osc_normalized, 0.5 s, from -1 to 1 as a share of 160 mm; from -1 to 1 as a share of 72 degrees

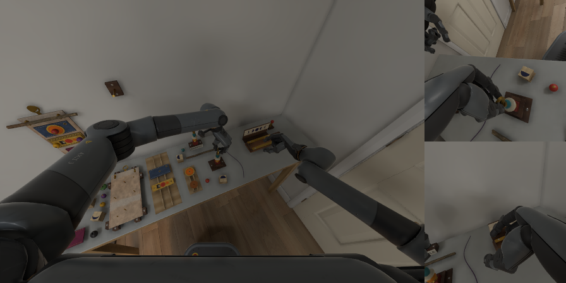R 549 -261 199, 26 68 -68, 95 -29 7, 21, tips 16 20 123, 26 72 125, 6 44 75, -13 40 66. L 567 -31 142, 10 26 -96, 31 91 27, 4, tips 18 -36 124, 25 -62 125, 6 -51 123, -14 -43 56. Base. Head 0 50. Camera 127 0 729, 64 0 -77, 0 -100 0

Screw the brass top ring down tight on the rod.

[0.000, 0.000, 0.000, 0.000, 0.000, 0.000, 0.56, 0.000, 0.000, 0.000, 0.000, 0.000, 0.000, 0.000, 0.000, 0.000, 0.000, 0.000, 0.000, 0.001, 0.004, 0.012, -0.001, 0.008, 0.283, 0.40, -0.005, 0.075, -0.006, 0.007, -0.046, -0.006, 0.000, -0.104, 0.005, -0.001, 0.018, 0.043, 0.000, 0.000, 0.000, 0.000, 0.000]
